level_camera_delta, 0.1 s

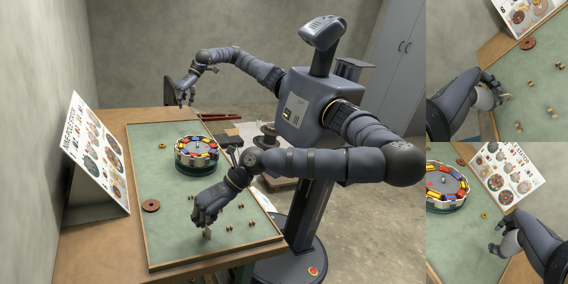R -84 453 1139, 0 100 -1, -73 0 -68, 20, tips 15 22 124, 15 72 126, 6 44 74, -10 40 66, -21 39 59. L 31 559 556, 0 100 0, 94 0 33, 10, tips 15 -35 125, 24 -59 126, 6 -60 126, -10 -40 66, -21 -39 59. Base. Camera 628, 4 48 87, 100 -9 0

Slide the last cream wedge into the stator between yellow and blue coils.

R500500500500500500499t500500500i500500500m500500500r500500500l501500500 L500513499500500500490t500494500i500506500m500505500r500500500l500500500 B500500500
